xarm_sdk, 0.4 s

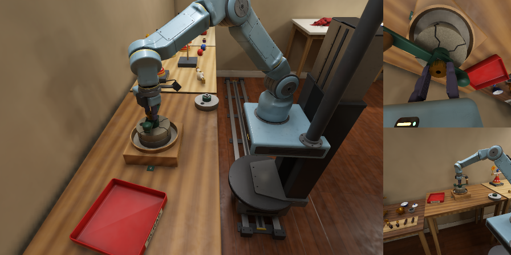R 560 304 163, 1 1 -100, -75 67 0, 31. Base. Camera 382 834 557, 7 -77 -64, -100 -8 -2
arm.set_servo_cartesian([559.5, 303.6, 163.1, -179.8, 0.7, -131.7])
arm.set_gripper_position(361)
base.move(0.0, 0.0, 0.0)

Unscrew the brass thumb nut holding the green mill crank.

arm.set_servo_cartesian([554.5, 291.1, 163.1, -179.6, 0.0, -81.8])
arm.set_gripper_position(301)
